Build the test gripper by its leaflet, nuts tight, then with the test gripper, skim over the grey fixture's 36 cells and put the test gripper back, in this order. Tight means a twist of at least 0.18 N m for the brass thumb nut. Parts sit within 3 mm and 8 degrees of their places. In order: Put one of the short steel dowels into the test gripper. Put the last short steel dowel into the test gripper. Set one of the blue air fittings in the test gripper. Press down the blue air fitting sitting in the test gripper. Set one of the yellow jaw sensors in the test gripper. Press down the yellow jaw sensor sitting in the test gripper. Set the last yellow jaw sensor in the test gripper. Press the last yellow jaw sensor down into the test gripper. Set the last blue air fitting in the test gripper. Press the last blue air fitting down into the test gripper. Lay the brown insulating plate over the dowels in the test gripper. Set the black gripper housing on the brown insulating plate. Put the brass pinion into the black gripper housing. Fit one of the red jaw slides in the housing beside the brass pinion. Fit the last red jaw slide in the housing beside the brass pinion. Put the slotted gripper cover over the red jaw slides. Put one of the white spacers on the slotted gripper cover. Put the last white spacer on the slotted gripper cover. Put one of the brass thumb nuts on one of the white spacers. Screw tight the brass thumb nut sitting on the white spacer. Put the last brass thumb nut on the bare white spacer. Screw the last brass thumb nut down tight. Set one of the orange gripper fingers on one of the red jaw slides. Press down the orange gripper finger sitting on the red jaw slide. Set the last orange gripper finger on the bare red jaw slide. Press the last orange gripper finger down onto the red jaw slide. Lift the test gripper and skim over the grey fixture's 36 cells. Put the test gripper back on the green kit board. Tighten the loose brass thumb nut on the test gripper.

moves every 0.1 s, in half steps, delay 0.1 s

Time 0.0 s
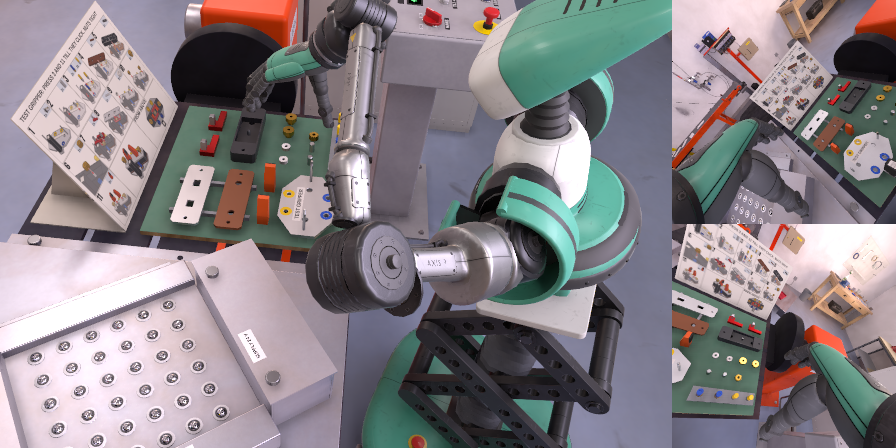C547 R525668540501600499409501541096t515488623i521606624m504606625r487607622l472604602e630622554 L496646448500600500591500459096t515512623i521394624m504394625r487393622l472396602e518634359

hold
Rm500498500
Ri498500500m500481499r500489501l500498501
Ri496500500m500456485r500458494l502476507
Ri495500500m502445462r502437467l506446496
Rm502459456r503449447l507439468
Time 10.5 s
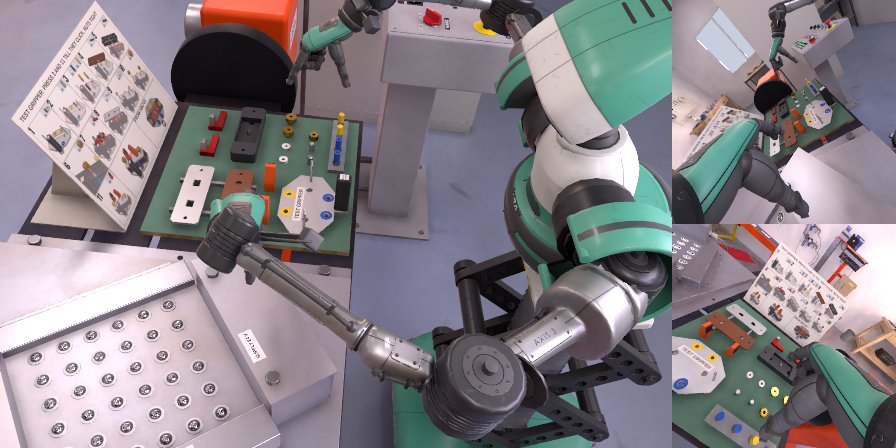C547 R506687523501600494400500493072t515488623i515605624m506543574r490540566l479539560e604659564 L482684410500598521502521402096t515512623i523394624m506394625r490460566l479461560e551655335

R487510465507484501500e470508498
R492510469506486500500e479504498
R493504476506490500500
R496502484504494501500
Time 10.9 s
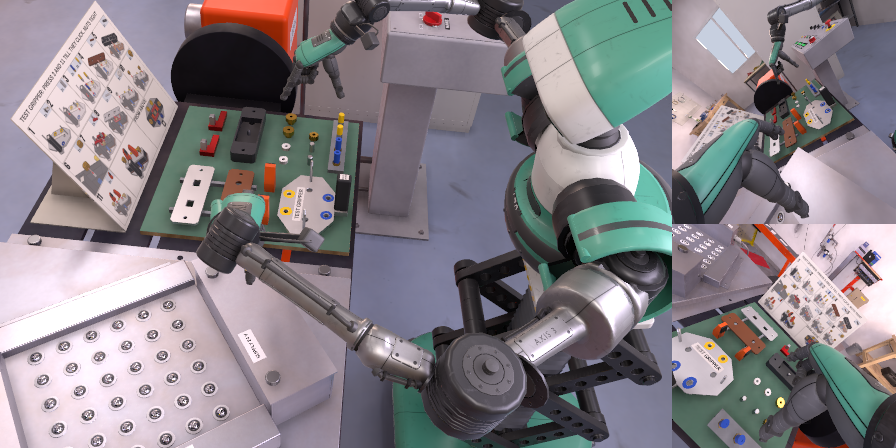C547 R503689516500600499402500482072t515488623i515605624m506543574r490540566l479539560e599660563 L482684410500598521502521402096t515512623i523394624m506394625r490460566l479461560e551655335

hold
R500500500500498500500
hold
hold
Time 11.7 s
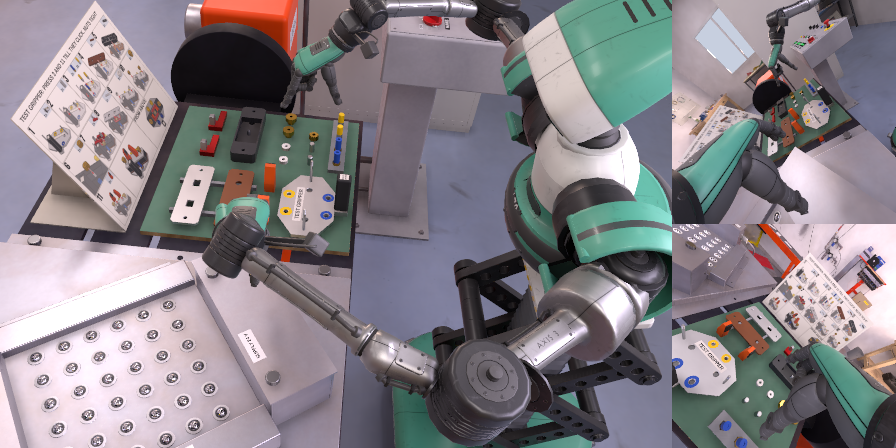C547 R504695515500600500402500481062t515493624i515597626m506543574r490540566l479539560e600661563 L484688410500598521502521402087t515505624i523405626m506401625r490460566l479461560e553656333

R504562499 L503538500t500489500i500504500m500510500
R504550499i500492500 L500528500t500495500i500503500m500505500
R503536500t500503498i500488500 L500516500t500496500i500503500
R503528500t500508499i500487500 L501504499499500501500t500486500i500509500m500507499r500500497l500500498
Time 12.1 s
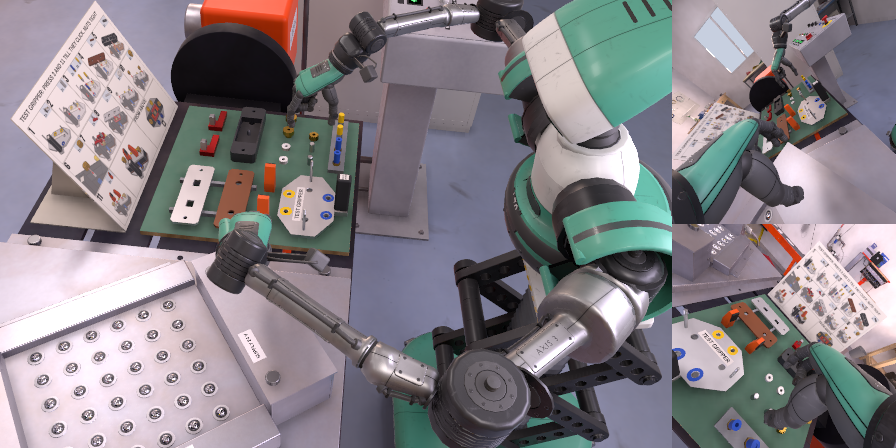C547 R504706515500600500402500481044t515505625i516584626m506543574r490540566l479539560e601661563 L485694410500598521502521402069t515496624i524412626m506410625r490460566l479461560e553659333

R503524500t500511500i500489500 Lt500495500i500501500m500502500r500500499l500500499
R501524499t500511500i500488500 Lt500502500i500498500
R500522500t500510500i500490500 Lr500500501l500500501
R500522500t500509500i500495500 Lt500505500
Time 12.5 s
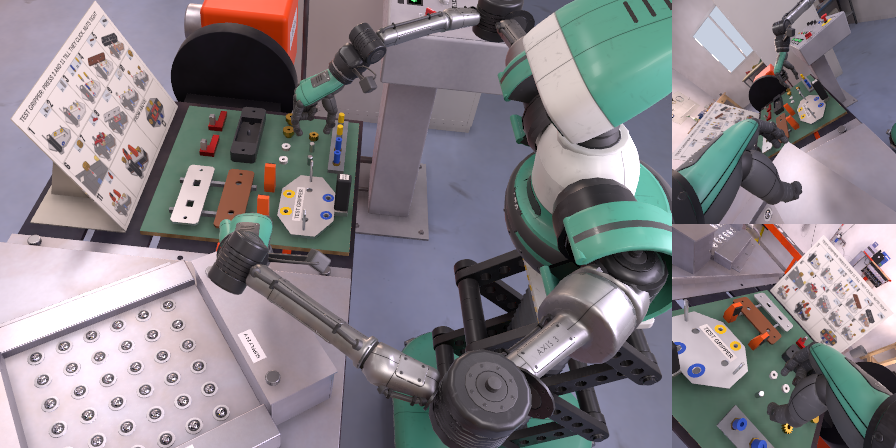C547 R505711515500600500402500481024t515517624i516569626m506543574r490540566l479539560e602662563 L485694410499598520502520402065t515493625i524413626m506413625r490460565l479461559e553659332

R500522500t500510500i499497500 Li500499500
R500524500t500503500i500493499r500500499
R500524500t501516496i502480494m500500498r500500497l500500498
R500522500t500503500i499500500m500500501r500499500l500499500
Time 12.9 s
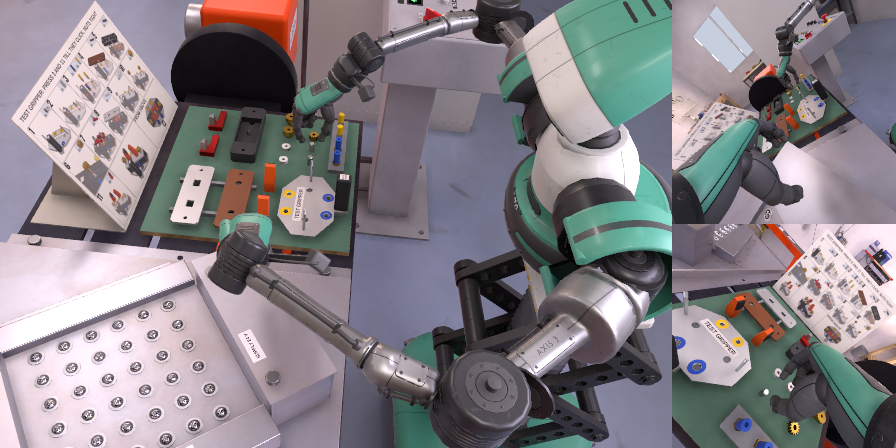C547 R504717515500600500402500481010t515527624i516560624m506543573r490540565l479540559e601663563 L485694410499598520502520402067t515494625i524412626m506412625r490460566l479461559e553659332

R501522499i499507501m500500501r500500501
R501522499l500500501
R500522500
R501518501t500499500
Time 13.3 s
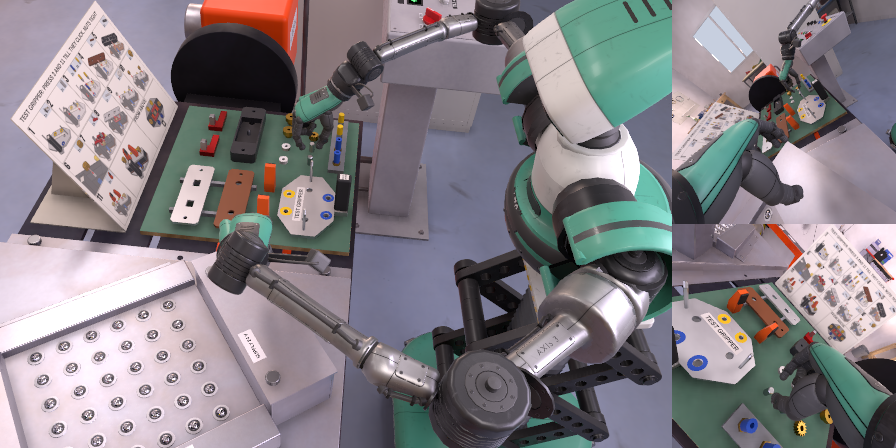C547 R505722515500600500402500481012t515528624i515566625m506544574r490540566l479539560e601664563 L485694410499598520502520402067t515494625i524412626m506412625r490460566l479461559e553659332

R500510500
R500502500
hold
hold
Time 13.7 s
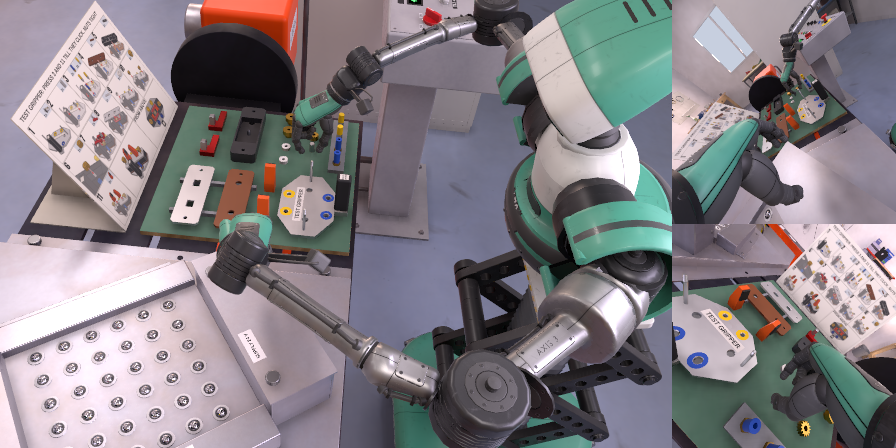C547 R505723515500600500402500481012t515528624i515566625m506544574r490540566l478539560e601664563 L485694410499598520502520402067t515494625i524412626m506412625r490460566l479461559e553659332

hold
R500488503500498500500
R497480506500494500500
R490480518500480500500
R481486530500462500500
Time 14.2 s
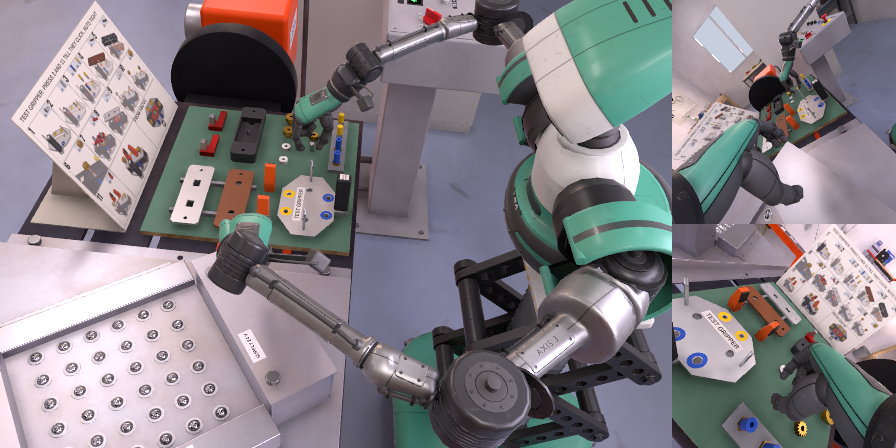C547 R504720516500600500403500477012t515528624i515566625m506544574r490540566l478539560e601663563 L485694410499598520502520402067t515494625i524412626m506412625r490460566l479461559e553659332

R479492535499452499500
R477498537499448499500
R479504535500452500500
R480508531500462500500e472506494
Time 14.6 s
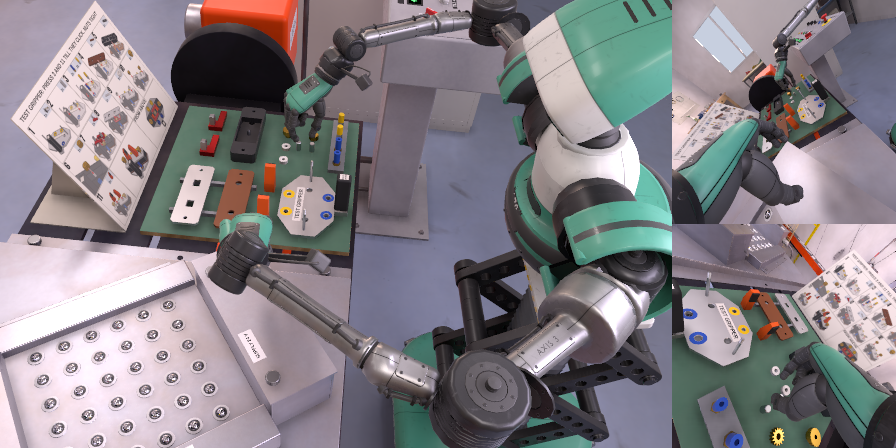C547 R499719523501600499416501445012t515528624i515566625m506544574r490540566l478539560e597665562 L485694410499598520502520402067t515494625i524412626m506412625r490460566l479461559e553659332

R487514521500478500500e482504496
R494516511
R501514504
hold
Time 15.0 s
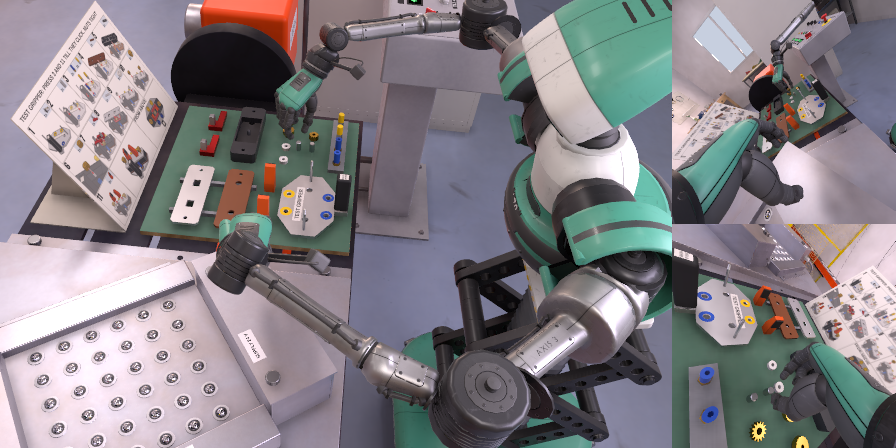C547 R497722527501600499425500434012t515528624i515566625m506544574r490540566l478539560e594666562 L485694410499598520502520402067t515494625i524412626m506412625r490460566l479461559e553659332

hold
hold
hold
R500508500
R500516497
